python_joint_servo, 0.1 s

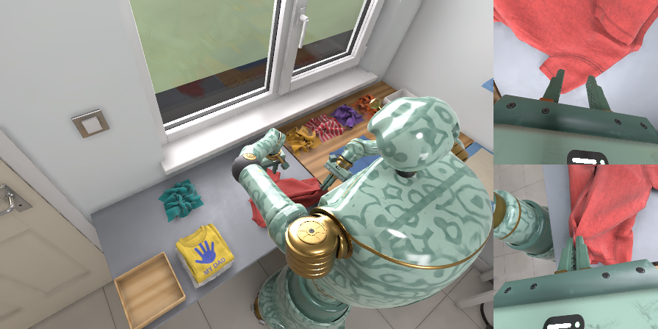R joints 19 62 -54 116 -110 58 106, 282 -184 82, -7 64 -76, 100 0 -10, 4. L joints 79 -3 -110 59 -115 79 30, 473 -25 83, -4 0 -100, 20 98 -1, 39. Torso joints 386. Base. Camera -31 490 1049, 49 -37 -79, -55 -83 5
right.servo_j([0.325, 1.087, -0.944, 2.018, -1.912, 1.006, 1.850])
right.gripper.move(0.004)
left.servo_j([1.379, -0.044, -1.917, 1.031, -2.000, 1.380, 0.528])
left.gripper.move(0.039)
torso.move(0.386)
base.move(0.000, 0.000, 0.000)

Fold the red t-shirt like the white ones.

right.servo_j([0.326, 1.087, -0.944, 2.019, -1.914, 1.006, 1.852])
right.gripper.move(0.006)
left.servo_j([1.374, -0.020, -1.937, 1.037, -1.996, 1.352, 0.405])
